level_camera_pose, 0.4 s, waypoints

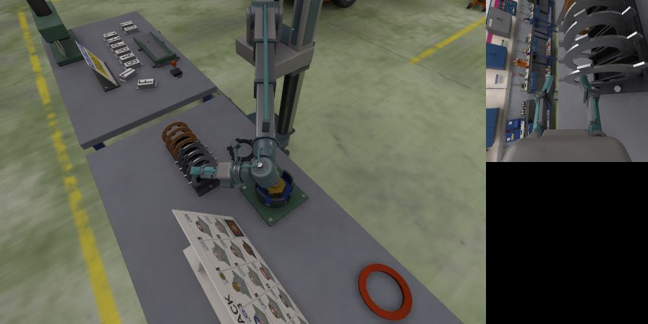R -154 618 407, -91 35 24, 41 86 29, 43. Base. Camera 735, -2 81 59, 100 2 0
R462654352409535524541586529043 B500500500

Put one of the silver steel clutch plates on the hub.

R461655352410535525541586529043
